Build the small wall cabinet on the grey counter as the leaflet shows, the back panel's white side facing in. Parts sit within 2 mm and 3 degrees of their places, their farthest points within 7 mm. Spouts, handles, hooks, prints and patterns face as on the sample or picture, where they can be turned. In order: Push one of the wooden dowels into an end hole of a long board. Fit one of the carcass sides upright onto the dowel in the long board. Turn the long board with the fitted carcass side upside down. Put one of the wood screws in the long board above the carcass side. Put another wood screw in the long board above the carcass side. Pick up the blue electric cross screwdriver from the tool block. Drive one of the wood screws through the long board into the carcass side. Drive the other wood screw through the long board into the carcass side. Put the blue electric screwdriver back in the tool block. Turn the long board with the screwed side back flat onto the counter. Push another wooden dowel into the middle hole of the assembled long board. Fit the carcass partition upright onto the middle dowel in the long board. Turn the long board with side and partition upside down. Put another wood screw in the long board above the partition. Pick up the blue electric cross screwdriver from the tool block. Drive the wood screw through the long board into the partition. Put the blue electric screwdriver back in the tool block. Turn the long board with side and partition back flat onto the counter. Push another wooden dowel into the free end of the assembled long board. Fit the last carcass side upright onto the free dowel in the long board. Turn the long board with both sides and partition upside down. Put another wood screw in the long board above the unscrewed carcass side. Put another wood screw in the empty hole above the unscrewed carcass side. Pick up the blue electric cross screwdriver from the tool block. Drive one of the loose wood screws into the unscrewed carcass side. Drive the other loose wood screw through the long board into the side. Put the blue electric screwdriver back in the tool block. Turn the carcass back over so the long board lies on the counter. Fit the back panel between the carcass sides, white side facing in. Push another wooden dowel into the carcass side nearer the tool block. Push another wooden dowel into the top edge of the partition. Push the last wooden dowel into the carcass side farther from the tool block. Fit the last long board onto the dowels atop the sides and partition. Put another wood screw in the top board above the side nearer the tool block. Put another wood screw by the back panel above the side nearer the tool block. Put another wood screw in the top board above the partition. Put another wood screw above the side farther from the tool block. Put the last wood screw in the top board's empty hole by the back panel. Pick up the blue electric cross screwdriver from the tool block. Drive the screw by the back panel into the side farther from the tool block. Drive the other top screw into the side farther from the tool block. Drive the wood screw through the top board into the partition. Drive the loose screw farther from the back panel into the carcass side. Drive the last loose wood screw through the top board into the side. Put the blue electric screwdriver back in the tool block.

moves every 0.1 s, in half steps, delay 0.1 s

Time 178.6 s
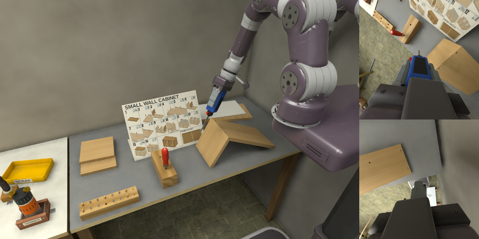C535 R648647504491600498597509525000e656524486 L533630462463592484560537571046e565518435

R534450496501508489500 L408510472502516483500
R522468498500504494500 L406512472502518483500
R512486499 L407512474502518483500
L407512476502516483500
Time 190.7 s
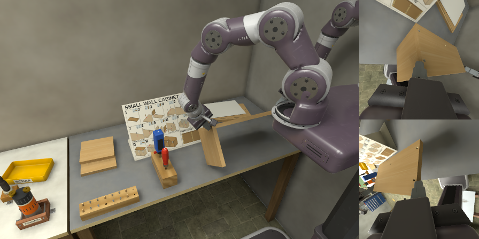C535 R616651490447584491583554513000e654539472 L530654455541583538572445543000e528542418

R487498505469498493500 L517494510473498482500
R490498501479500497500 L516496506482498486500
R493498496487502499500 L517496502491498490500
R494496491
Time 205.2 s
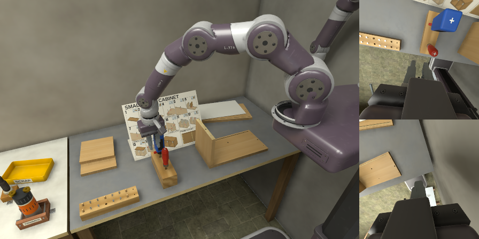C535 R655635504497600501598502519000e661517472 L470653418502600503592497540020e513543403

R506498499e499498504 L472584453
L486608477499500502500
L498616490
L503612495
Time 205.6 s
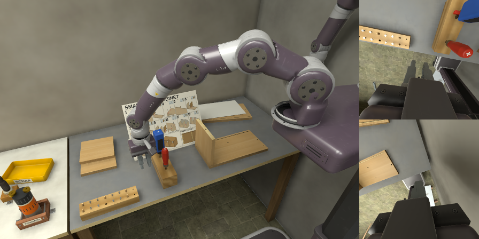C535 R656635504500600500598500519000e661516473 L463670408501600500592499540020e508560398

L503588497
L503560497
L502534500
hold
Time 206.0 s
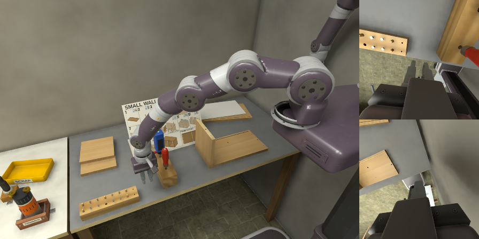C535 R656634503500600500598500519000e661516473 L463689407501600500592499540020e509580397

hold
hold
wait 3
R504500499
L504498499
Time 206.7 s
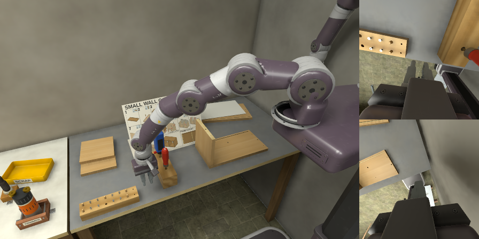C535 R657635503500600500598500519000e661516473 L463691407500600500592500540020e509582397

hold
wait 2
B500504500
B500515500
B500530500
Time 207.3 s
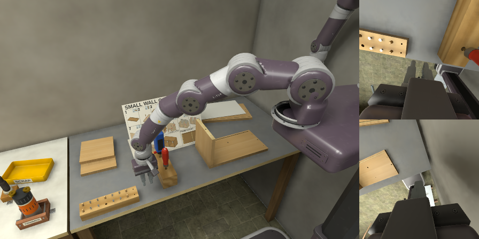C535 R656635503500600500598500519000e661516472 L462691407500600500592500540020e509582397

B500541500
B500546500
R490496492 B500541500
B500530500
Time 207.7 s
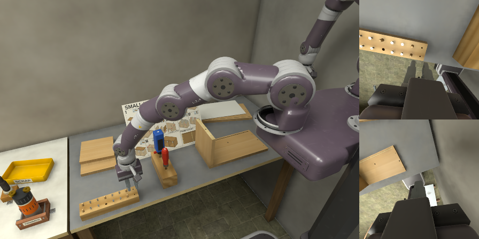C535 R639634496500600500598500519000e646516466 L445692400500600500592499540020e494583391

B500515500
hold
hold
hold
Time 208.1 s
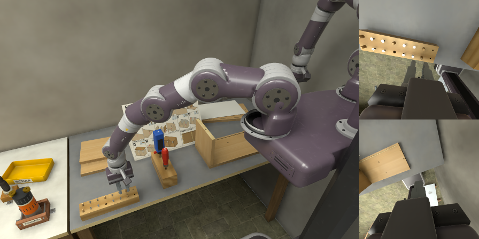C535 R634635494500600500598500519000e639516463 L441691398500600500592500540020e486581388

hold
hold
hold
hold
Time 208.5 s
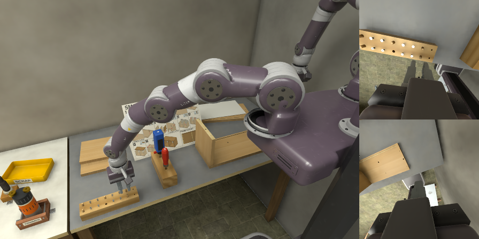C535 R634635494500600500598500519000e639516463 L440691398500600500592500540020e487582388

hold
hold
L505496503
L503498505500502500500
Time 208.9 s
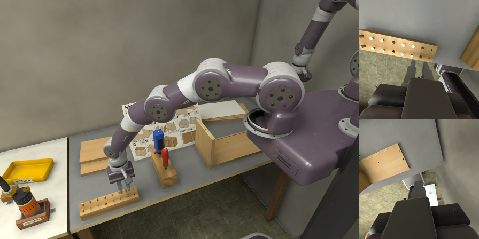C535 R634635494500600500598500519000e639516463 L441691398500600500592500540020e487582388

L504498507
L506496507
L505496505
hold
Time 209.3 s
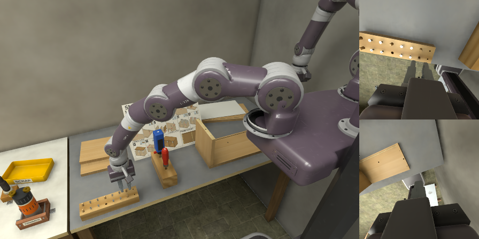C535 R634635494500600500598500519000e639516463 L441691400500600500592500539020e487582389

hold
hold
hold
L502508500
L500520502
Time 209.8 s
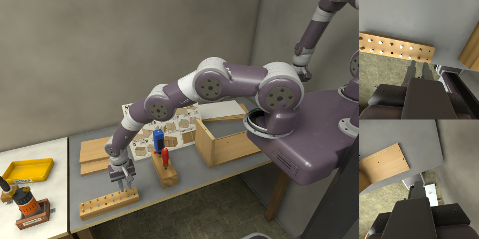C535 R634635494500600500598500519000e639516463 L441691400500600500592500539020e487582389

L500534502
L499540502
L502538500
L502530500
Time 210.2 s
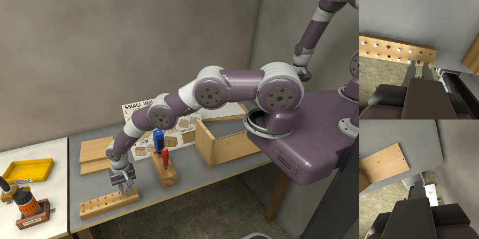C535 R634635494500600500598500519000e639516463 L441698400501600500592499539020e489591389

L502520500
L502514500
hold
hold
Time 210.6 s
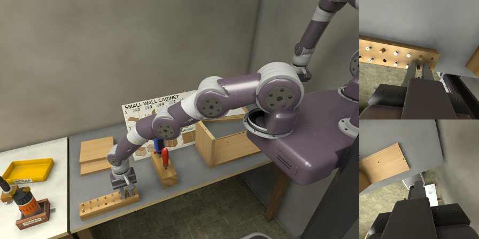C535 R634635494500600500598500519000e639516463 L441703401501600500592500539020e491599388

hold
hold
L502498500500500502480
hold
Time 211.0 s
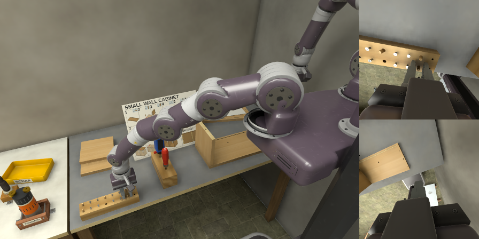C535 R634635494500600500598500519000e639516463 L441704401500600500592500539019e491600388

hold
hold
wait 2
L504492499
L504486499
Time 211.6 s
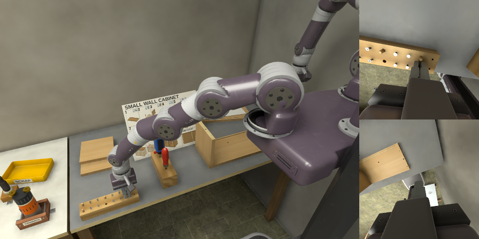C535 R634635494500600500598500519000e639516463 L441704401500600500592500539006e491599388

L502478500
L504470499
L506454500
L512442505
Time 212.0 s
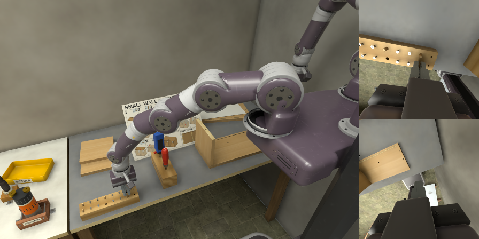C535 R634635494500600500598500519000e639516463 L441699401499600500592501539006e489593389

L525428516
L540418529
L555412540
L566408547
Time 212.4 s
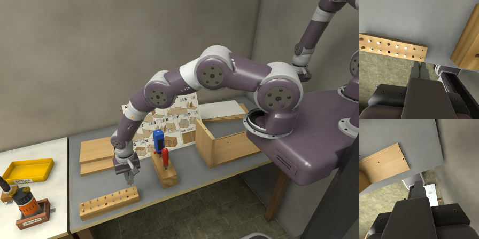C535 R634635494500600500598500519000e639516463 L447683405498600500592501539006e488573392

L570406550
L573404552
L575404553
L573408554
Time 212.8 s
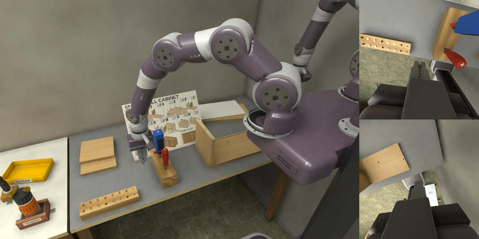C535 R634635494500600500598500519000e639516463 L462663416498600500592502539006e495548400

L573414554
L578422555
L584440561
L589458568
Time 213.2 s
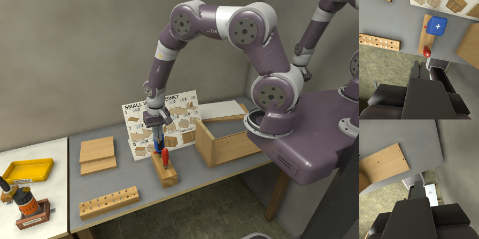C535 R634635494500600500598500519000e639516463 L478645428498600500592502539006e507530406

L597478573501502498500
L600492576
L602498577
L602498575
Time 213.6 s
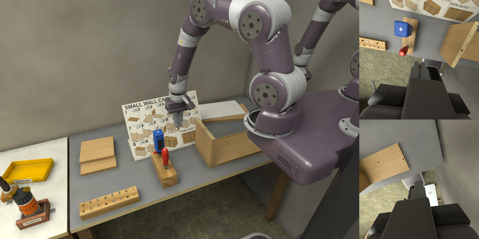C535 R634635494500600500598500519000e639516463 L499642444499600500592501539006e520524416

L602500577
L602504577
L595518573
L589536568
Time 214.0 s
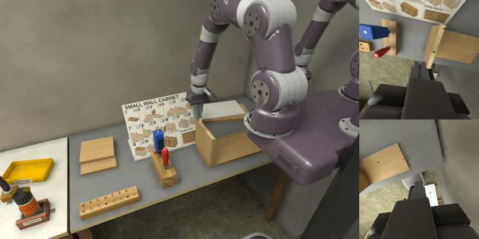C535 R634635494500600500598500519000e639516463 L521643460499600499592502539006e534524426

L582558562
L574576556
L567588551
L564596550
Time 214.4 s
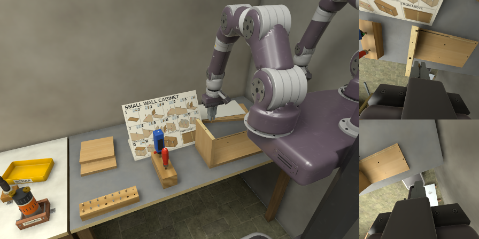C535 R634635494500600500598500519000e639516463 L538656473499600499592501539006e544536437

L566600549
L564596550
L566598549
L564596548
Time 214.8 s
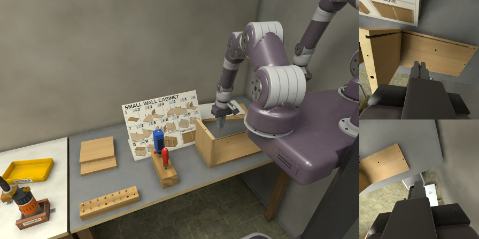C535 R635635494500600500598500519000e639516463 L552678484499600499592501539006e553558446

L556586542
L548576535
L535554524
L522532513
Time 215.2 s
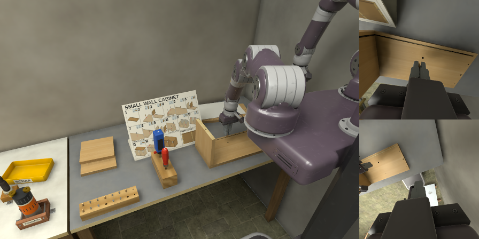C535 R635635494500600500598500519000e639516463 L563695492499600499592501539006e561583447

L510514506
L502504500
hold
hold
hold
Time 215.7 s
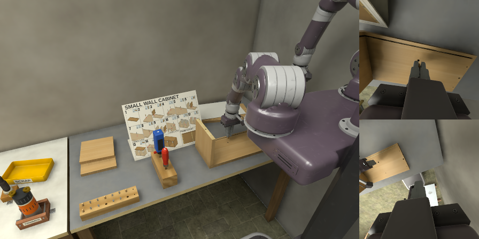C535 R635635494500600500598500519000e639516463 L565698494500600500592500539006e563590446

hold
hold
L497498497
L495498497
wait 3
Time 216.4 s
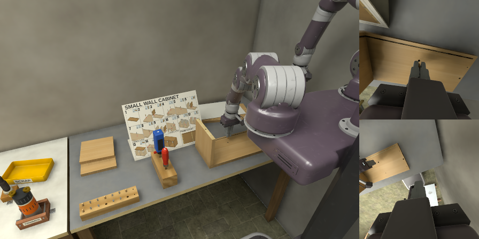C535 R635635494500600500598500519000e639516463 L565698494500600500592500539006e562590446

L502512493
L504524491
L502526493
L501522496
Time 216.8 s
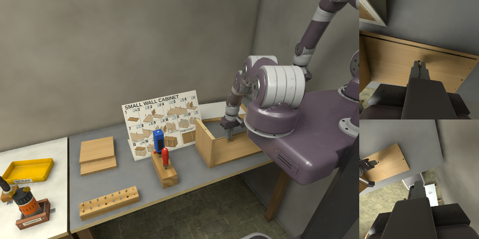C535 R635635494500600500598500519000e639516463 L565702493499600500592501539006e563593445

L500516498
L498510499
L498508499
L500508498
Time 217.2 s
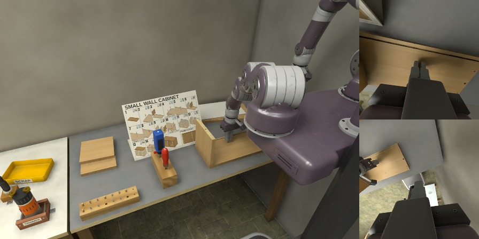C535 R635635494500600500598500519000e639516463 L565706493500600500592500539006e563599443

hold
hold
hold
L499506496
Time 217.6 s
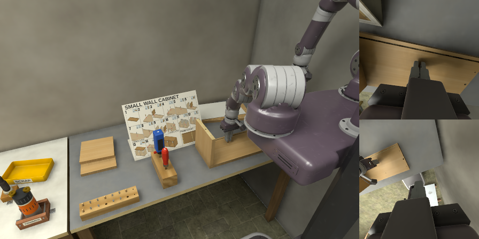C535 R635635494500600500598500519000e639516463 L565706493499600500592501538006e563601442

L499508496
hold
hold
hold
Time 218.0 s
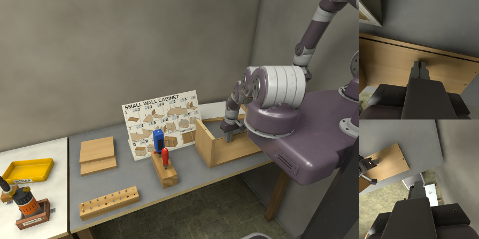C535 R635635494500600500598500519000e639516463 L565707493500600500592500538006e563603442

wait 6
L499506494500500500510
L499506494500500500508
hold
L500498500
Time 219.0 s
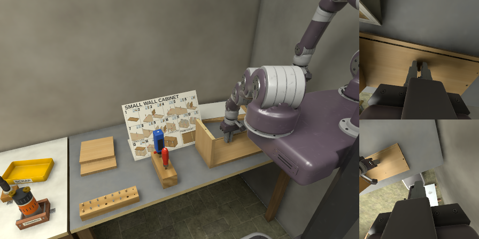C535 R635635494500600500598500519000e639516463 L565708492500600499592501538014e562604441

hold
hold
hold
hold
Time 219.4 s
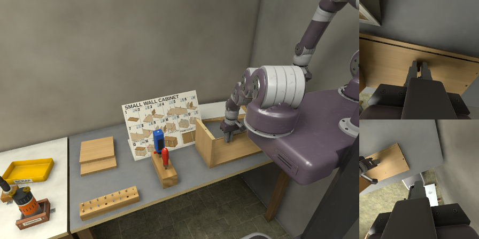C535 R635635494500600500598500519000e639516463 L565708493500600499592501538014e563604441

L499478496
L499462496
L500470498
hold
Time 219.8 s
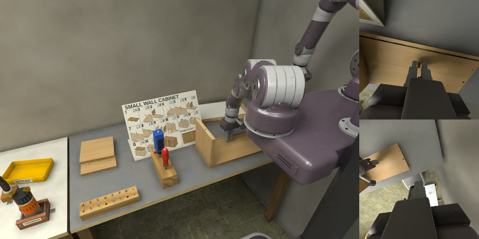C535 R635635494500600500598500519000e639516463 L565703493500600500592500538014e563597444

hold
hold
L499496496
R499496496e499502496 Le500496500
Re501506489 Le499494504
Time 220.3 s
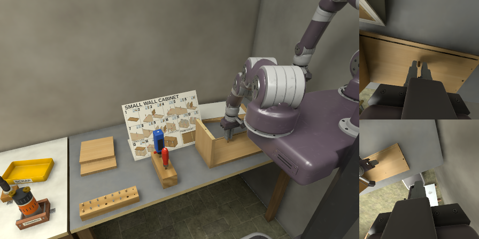C535 R635635494500600500598500519000e639516463 L565702493500600500592501539014e563595444

Re503508487 Le498492509
Re501508489 L500496498e500494506
R498496499e500506494 Le499498502
R498498499e500504498 Le498500500
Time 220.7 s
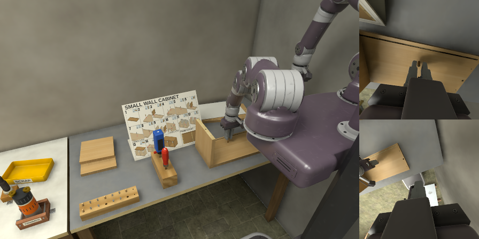C535 R635635494500600500598500519000e639517460 L565702493500600500592501539014e563594446

Re500504500 Le498500500
hold
Re500502500 Le498502500
hold
hold
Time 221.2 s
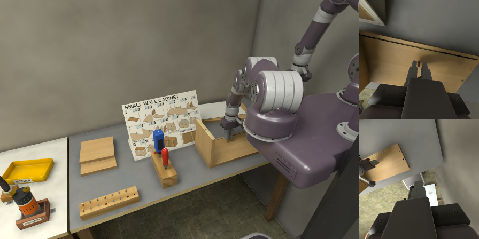C535 R634635494500600500598500519000e639517460 L565702493500600500592501539014e563593446

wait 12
L500498498500500500486
hold
hold
hold
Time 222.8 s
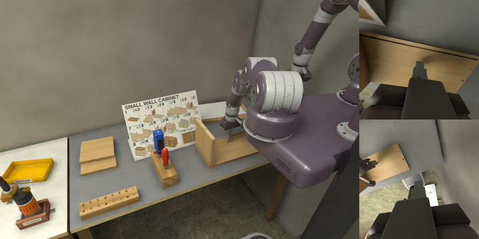C535 R634635494500600500598500519000e639517460 L566702493500600499592501539000e563593446

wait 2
L499506496
L499516496
L500520498
L500522498502500500500
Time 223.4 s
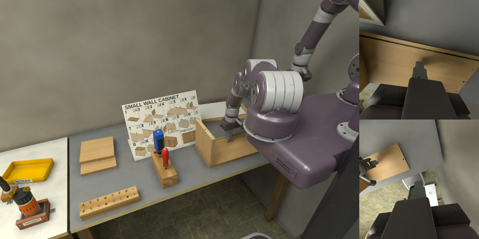C535 R634634494500600500598500519000e639517460 L565704492500600499592501539000e563595445

L498528499
L498530499
hold
L498524499
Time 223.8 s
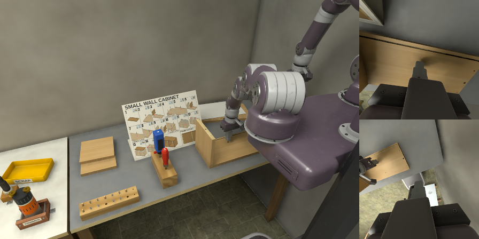C535 R635634493500600500598500519000e639518460 L565705492500600500592500538000e562599444

L498516499
L500506498
hold
hold
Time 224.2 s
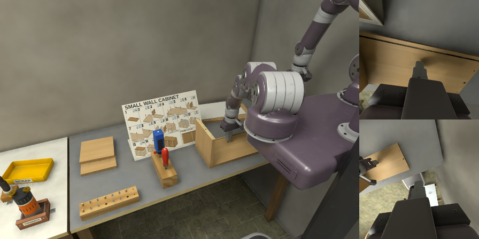C535 R634635494500600500598500519000e639518460 L566705492500600499592501538000e563598445

hold
L500504498
hold
hold
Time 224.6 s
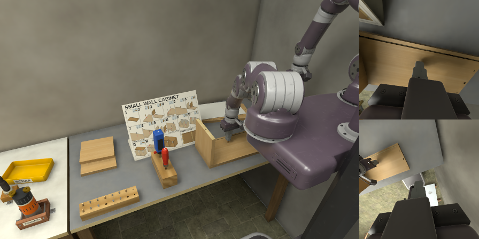C535 R634634494500600500598500519000e639518460 L565705493500600499592500538000e563598445

L498496499502500500540
L497482497502498500540
L490456494500494500540
L480432486500492500540
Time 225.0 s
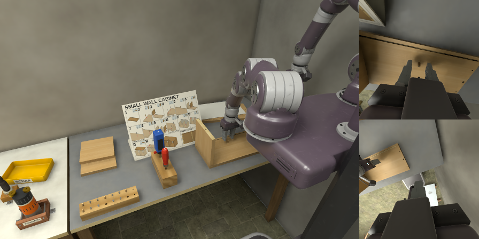C535 R634635494500600500598500519000e639518460 L565703493500600500592500540047e562595446

L469408483500486500533
L459396477500480500500
L453388477500478500500
L450388475498478500500
